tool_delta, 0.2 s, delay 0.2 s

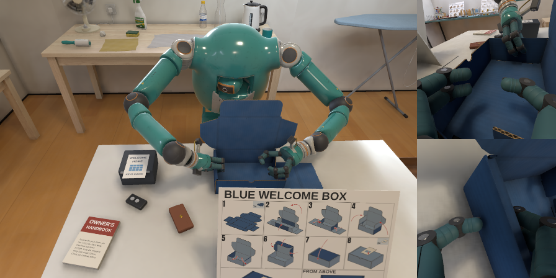R 37 708 671, 58 71 40, 81 -51 -28, 12, tips 0 -14 126, 12 15 130, -12 16 130. L 206 662 634, -90 19 -40, -37 16 92, 36, tips 0 27 130, 12 -26 130, -12 -26 130. Base. Camera 734, 1 64 77, 100 -1 0

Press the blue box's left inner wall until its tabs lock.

R493494509500500501488t500505498i500492496m500493497 L494502502500502499501t500501500i500500501m500501500 B500500500
